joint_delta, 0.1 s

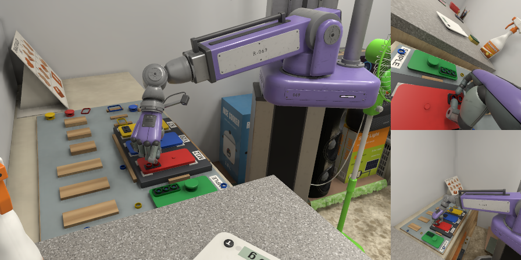R joints 66 78 22 37 -65 -78, 365 -435 51, 0 -1 -100, 100 -1 0, 0, tips 19 33 105, 18 61 105, 7 32 71, -8 28 64, -18 31 57. Torso joints 696. Base. Camera 1094 -257 526, -89 -8 -45, -9 100 0

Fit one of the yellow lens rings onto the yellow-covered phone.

R476515511492502530503t499497499i499504500m500500503r499501506l500500505 B500500500
